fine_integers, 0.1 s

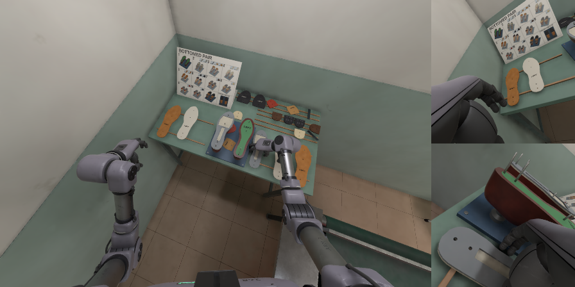R 505 -273 818, 0 0 -100, 44 90 0, 73, tips 15 3 124, 24 90 125, 5 91 125, -11 40 66, -27 37 59. L 430 310 1058, 0 0 -100, -100 0 0, 71, tips 15 -4 124, 24 -90 126, 5 -90 126, -11 -40 66, -27 -38 60. Base. Camera 218 -2 1652, 39 -2 -92, -4 -100 0
50478,-27284,81812,7110,30595,-26,7270,1516,283,12420,2447,9038,12523,500,9067,12541,-1129,3990,6601,-2693,3708,5948,43000,30967,105754,-22245,22135,26,7074,1529,-401,12423,2441,-8984,12575,500,-8968,12562,-1134,-4038,6551,-2711,-3793,5963,0,0,0

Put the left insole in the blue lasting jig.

50461,-27276,81815,7114,30595,-26,6280,1516,883,12420,2347,8438,12523,500,8567,12541,-1113,3995,6570,-2684,3710,5940,42972,30960,105727,-22245,22134,28,7029,1524,-432,12424,2448,-8964,12577,500,-8950,12561,-1157,-4069,6530,-2738,-3787,5971,1,-3,-1
